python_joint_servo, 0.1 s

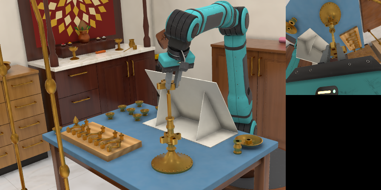R joints -43 10 79 -19 105 126, 579 390 317, 3 -41 -91, 100 7 0, 20. Base. Camera 1002 1486 642, -27 -92 -29, -95 30 -7
arm.servo_j([-0.754, 0.179, 1.387, -0.334, 1.832, 2.206])
arm.gripper.move(0.020)
base.move(0.000, 0.000, 0.000)

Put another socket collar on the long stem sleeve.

arm.servo_j([-0.761, 0.182, 1.416, -0.345, 1.814, 2.214])
arm.gripper.move(0.000)
